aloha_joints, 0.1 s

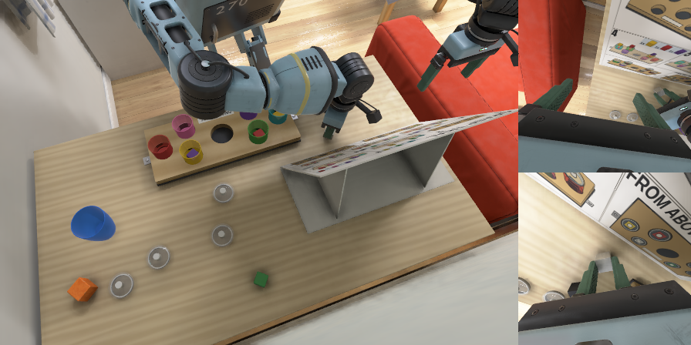R joints 117 3 -99 84 -92 81 -136, 481 52 34, -1 0 -100, 60 -80 0, 26. L joints 121 45 -78 89 -89 103 -144, 561 276 192, 0 -1 -100, -15 -99 1, 110. Torso joints 368. Base. Camera 784 -329 732, -37 19 -91, 48 88 -1
[2.118, 0.784, -1.364, 1.557, -1.548, 1.793, -2.516, 1.00, 2.036, 0.056, -1.733, 1.457, -1.602, 1.406, -2.378, 0.23, 0.368, 0.000, 0.000, 0.000]

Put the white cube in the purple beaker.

[2.118, 0.784, -1.364, 1.557, -1.548, 1.793, -2.515, 1.00, 2.080, 0.097, -1.703, 1.537, -1.572, 1.442, -2.319, 0.00, 0.368, 0.000, 0.000, 0.000]
